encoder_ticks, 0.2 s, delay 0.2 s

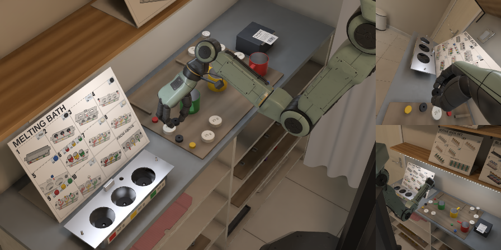R joints 32 14 99 31 -92 -54, 571 -171 130, 0 -1 -100, 88 48 -1, 19, tips 19 38 149, 30 77 150, 8 75 150, -14 51 68. Torso joints 805. Base. Camera 479 1080 1422, 3 -69 -72, -100 -4 0
2412,2207,3171,2404,1000,1435,19,19,38,149,30,77,150,8,75,150,-14,51,68,805,0,0,2048

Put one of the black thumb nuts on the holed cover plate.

2297,2242,3111,2417,1009,1403,4,20,50,145,30,70,148,8,68,147,-14,51,68,805,0,0,2048
